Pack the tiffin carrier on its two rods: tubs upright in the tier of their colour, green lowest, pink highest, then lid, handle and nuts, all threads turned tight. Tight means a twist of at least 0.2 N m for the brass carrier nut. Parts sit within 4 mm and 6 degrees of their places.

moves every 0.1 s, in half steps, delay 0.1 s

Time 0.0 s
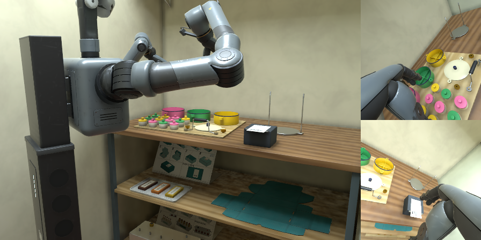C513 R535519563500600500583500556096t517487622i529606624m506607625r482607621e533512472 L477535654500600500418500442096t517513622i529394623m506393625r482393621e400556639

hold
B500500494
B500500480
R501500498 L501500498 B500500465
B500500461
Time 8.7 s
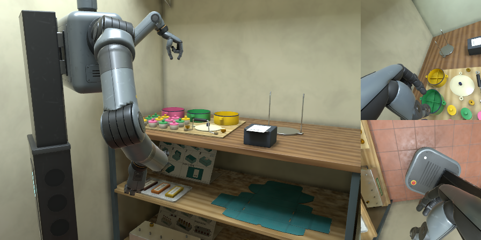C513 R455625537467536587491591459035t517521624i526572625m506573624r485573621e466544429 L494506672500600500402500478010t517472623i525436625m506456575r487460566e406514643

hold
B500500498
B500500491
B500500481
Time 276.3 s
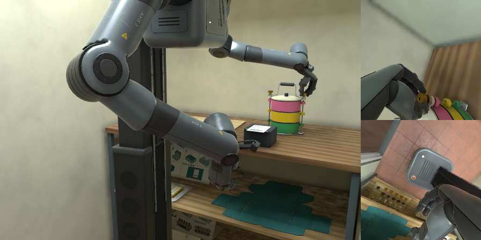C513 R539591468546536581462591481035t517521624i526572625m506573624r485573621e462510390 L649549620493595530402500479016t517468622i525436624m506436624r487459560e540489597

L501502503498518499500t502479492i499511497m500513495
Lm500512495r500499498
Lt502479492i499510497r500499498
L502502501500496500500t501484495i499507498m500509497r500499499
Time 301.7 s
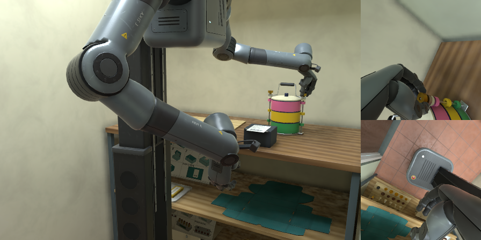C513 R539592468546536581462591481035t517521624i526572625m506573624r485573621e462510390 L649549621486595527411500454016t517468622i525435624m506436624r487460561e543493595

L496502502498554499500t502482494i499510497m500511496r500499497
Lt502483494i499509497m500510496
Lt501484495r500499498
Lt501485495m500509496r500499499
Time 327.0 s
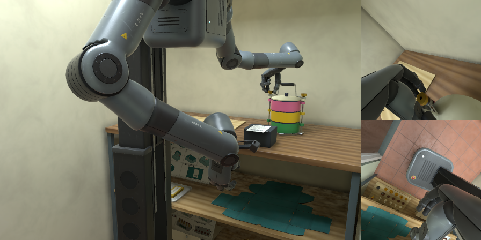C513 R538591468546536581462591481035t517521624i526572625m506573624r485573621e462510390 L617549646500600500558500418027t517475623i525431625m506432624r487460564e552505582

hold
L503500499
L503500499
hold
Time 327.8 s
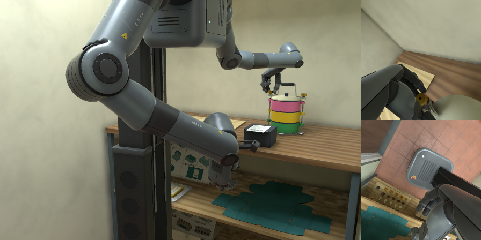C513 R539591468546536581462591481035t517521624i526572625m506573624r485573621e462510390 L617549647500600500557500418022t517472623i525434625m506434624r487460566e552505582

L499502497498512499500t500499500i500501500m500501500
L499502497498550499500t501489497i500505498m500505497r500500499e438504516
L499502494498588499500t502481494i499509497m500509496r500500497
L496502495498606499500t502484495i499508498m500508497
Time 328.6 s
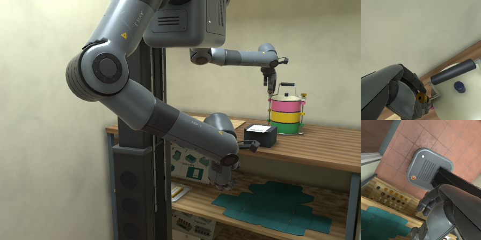C513 R539591468546536581462591481035t517521624i526572625m506573624r485573621e462510390 L617549646499600500443500418016t517468622i525436624m506435623r487460561e519498591

L495500504498600499500r500500497
L496500507498592499500
L500502507498584499500t502476490i499513496m500512495r500499498
L500500507498574499500t502477491m500511496
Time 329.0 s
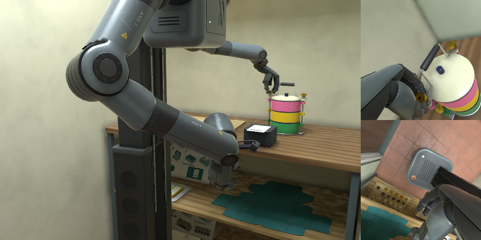C513 R539591468546536581462591481035t517521624i526572625m506573624r485573621e462510390 L617549646499600501403499475016t517468623i525436624m506435624r487460558e517484599

L503500507498544499500t502478491i499512496r500499499
L504500505498516499500t502479492i499512496m500510496r500499499
L504500505498502499500t501479493i499510497r500499499
Lt501480493m500508497r500499499
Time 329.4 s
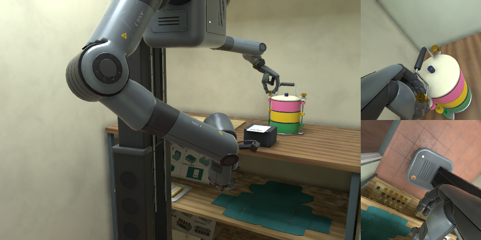C513 R539591468546536581462591481035t517521624i526572625m506573624r485573621e462510390 L617549646500600500400500496016t517469623i525436624m506436623r487458557e520483600

L500500500500500500500
Lr500499500
hold
hold
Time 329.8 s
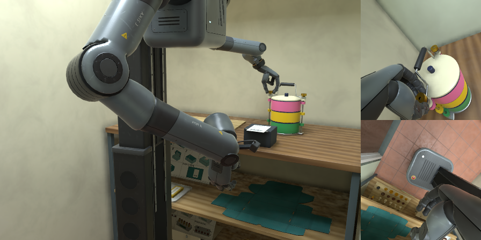C513 R539591468546536581462591481035t517521624i526572625m506573624r485573621e462510390 L616549646500600500400500496016t517468623i525436624m506435624r486457557e519483600

L500500500500500500500
hold
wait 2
L500500500500496500500t502482494i499509497
L503500502500482500500t501491498i500505499m500504499
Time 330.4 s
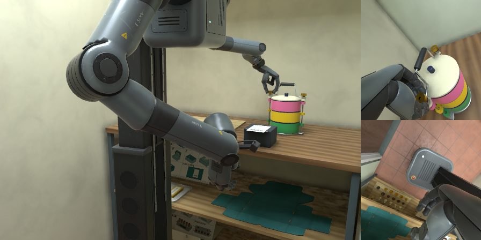C513 R539591468546536581462591481035t517521624i526572625m506573624r485573621e462510390 L616549646500600500400500496016t517468623i525436624m506435624r486457557e519483600

L504500505499466502500t500501500i500499500m500500501
L502502504499446502500m500499500e482530483
L502502501500428500500t500501500i500498500m500498500e480556469
L501502498500418500500t500501500i500498500m500497500
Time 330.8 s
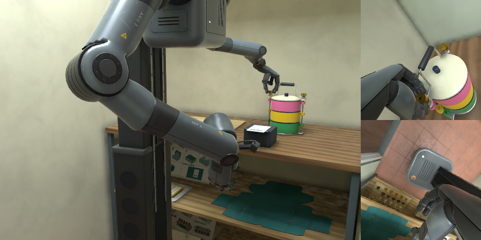C513 R539592468546536581462591481035t517521624i526572625m506573624r485573621e462510390 L617549646500600499406499465021t516471623i525434624m506434624r486457557e516488597

L502502497502404501500
L505500496503392502500m500499500
L505498496503388502500
L506500499502388501500
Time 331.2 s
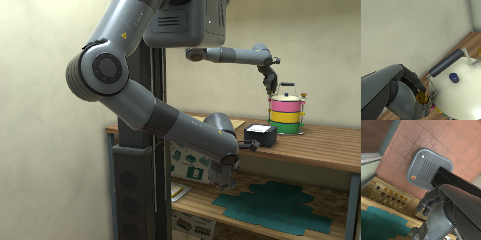C513 R538591468546536581462591481035t517521624i526572625m506573624r485573621e462510390 L617549646500600499456499410023t516472623i525432624m506432624r486457557e524502589

L506500499502388501500i500501500
L504498501502394504500t500502500i500500501r500502504
L502498501502406504500t500503500i500499500r500503506e607500478
L500498500501426503500r500502506
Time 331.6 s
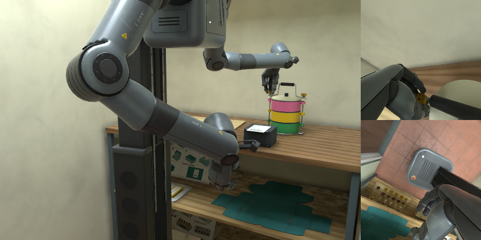C513 R539591468546536581462591481035t517521624i526572625m506573624r485573621e462510390 L617549647501600500535499406024t516473623i525433625m506432624r487458559e546507583

L498498499501460503500
L498498499
hold
Lt501500500
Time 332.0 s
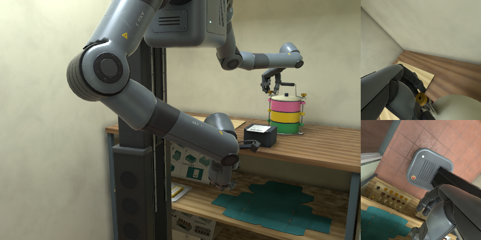C513 R539592468546536581462591481035t517521624i526572625m506573624r485573621e462510390 L617549647501600500558500418027t516475623i525432624m506432624r487460563e552506581

hold
Lt501500501m500501500r500500503
L500500500t501496500i500504500m500505500
L499500502499502502500t500496500r500500503
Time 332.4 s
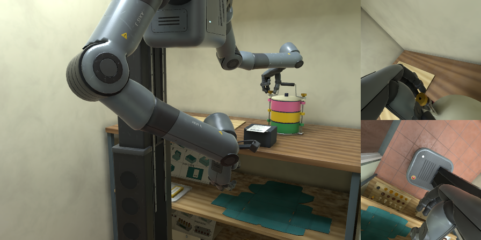C513 R539592468546536581462591481035t517521624i526572625m506573624r485573621e462510390 L617549647500600500557500418026t516475623i525432624m506432624r487460565e552506581

L499500502499504502500t500495500m500501500
L501500498500506500500t500497499i500501500m500502499
L501502496498536499500t502487496i500505498m500506497r500500497
L501502496498578499500t502480493i499509497m500511495
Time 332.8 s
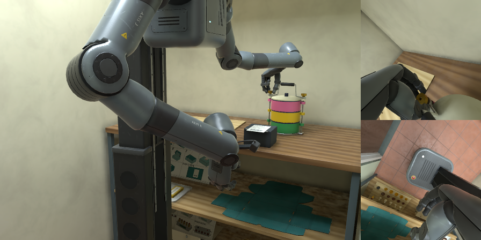C513 R539592468546536581462591481035t517521624i526572625m506573624r485573621e462510390 L617549647500600500552500415020t517470623i525435624m506434625r487460567e548506582

L499500494498604499500t502480493i499510496m500512495r500500497e386494529
L498500496499610497500t502478492i499512497m500513495r500500497
L497502498498610496500t503475490i499514496m500515494r500500497
L496502499497610498500t503473488i499515495m500516493r500500497e412452530
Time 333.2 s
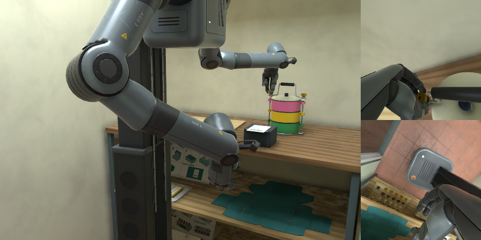C513 R538591468546536581462591481035t517521624i526572625m506573624r485573621e462510390 L617549646499600500478500403016t517468622i525435624m506435624r487460562e525503588

L494502501498608499500t503474489i499514495m500515494r500500497
L494502501498604499500t502476490m500514494
L496502502497596498500t502477491i499513496r500499497
L498502503497586498500t502479492i499512496m500513495
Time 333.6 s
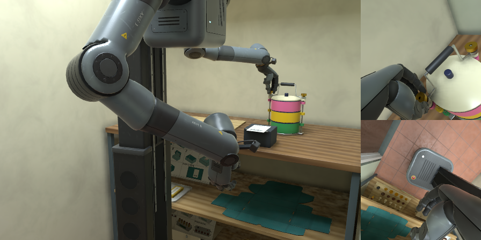C513 R539591468546536581462591481035t517521624i526572625m506573624r485573621e462510390 L616549646499600500414499449016t517468622i525436624m506435624r487460559e515489596

L499500504498580499500t502481493i499511497m500512496
L503500502498554499500t501482494i499510497m500511496r500499499
L503500502498522499500
L502500501t501482494i499508497m500509496r500499499
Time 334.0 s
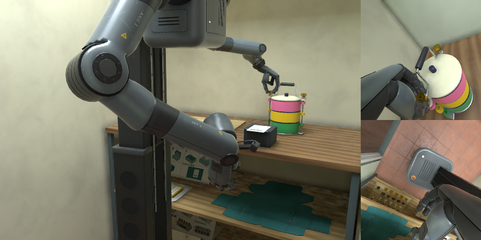C513 R539592468546536581462591481035t517521624i526572625m506573624r485573621e462510390 L617549646500600500400500495016t517469623i525436624m506437624r487458557e519484600

Lt501483494m500508497
Lt500485495i500507498m500507497
L502500501500486500500t500494498i500503499m500503499
L502500501500470500500t500501500i500500501m500499500
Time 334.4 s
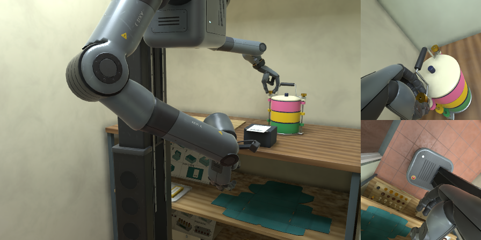C513 R539591468546536581462591481035t517521624i526572625m506573624r485573621e462510390 L617549646500600500400500491017t517470623i525436624m506436624r486457556e519484599

L502502501499448502500i500499500e481530482
L500502500501428503500t500501500i500498500m500498500e482556469
L498502499502418501500t500501500i500498500m500498500
L501502498502406501500i500498500m500498500
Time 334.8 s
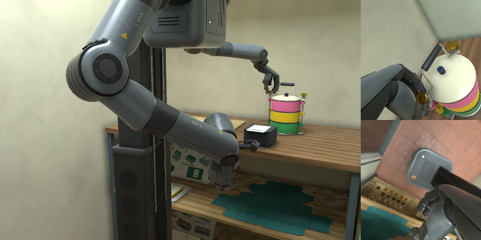C513 R539591468546536581462591481035t517521624i526572625m506573624r485573621e462510390 L616549646499600499416499445022t517472623i525433624m506434624r486457556e516492594

L504500498502394501500t501501500
L505500496502388501500
L504500498503388502500t500502500r500501502
L504500501502388504500m500499500r500501505
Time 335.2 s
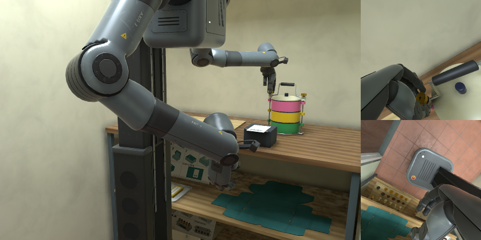C513 R539591468546536581462591481035t517521624i526572625m506573624r485573621e462510390 L617549646501600499483499401024t518473623i525432624m506432624r486458557e528505586

L503500499502390504500r500502506
L502498501502404504500r500501506e607500478
L502498501501422503500t500501500i500499500r500501505
L497498501501456503500
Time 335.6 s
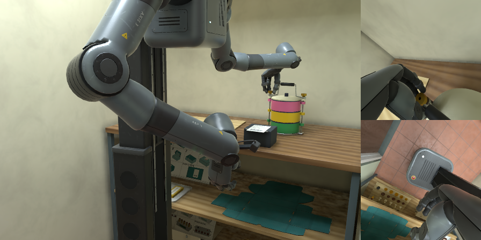C513 R539592468546536581462590481035t517521624i526572625m506573624r485573621e462510390 L617549647501600500556499417026t517474623i525432624m506431624r487460565e550507581

Lt500501501r500500502
L498500499t500501501
hold
hold
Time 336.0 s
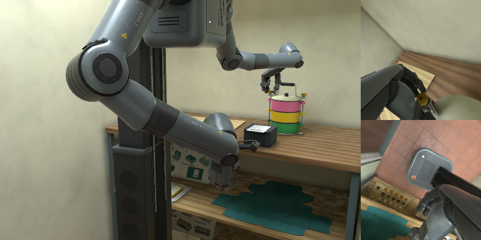C513 R538591468546536581462591481035t517521624i526572625m506573624r485573621e462510390 L617549647500600500558500418028t517476624i526431624m506431624r487460566e553506581

Lt500499500i500499500r500500501
Lt500494500i500504500m500504500
L500500500500502500500
L500500500500504500500m500504500
